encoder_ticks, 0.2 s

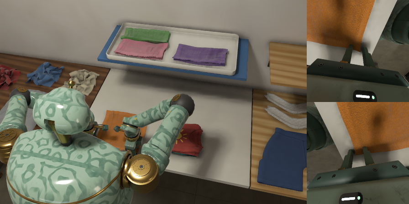R joints 103 18 -130 114 -120 62 -7, 369 -89 16, 1 0 -100, 100 0 1, 30. L joints 87 35 -112 119 90 -84 25, 361 130 18, 1 0 -100, -100 0 -1, 30. Torso joints 317. Base. Camera -328 -411 1217, 64 19 -74, 24 -97 -4
3218,2251,566,3346,678,2757,1964,30,3033,2446,775,3407,3075,1096,2331,30,317,0,0,2048

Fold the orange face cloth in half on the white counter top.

3212,2249,564,3340,675,2754,1964,31,3028,2444,774,3402,3070,1099,2328,30,317,0,0,2048
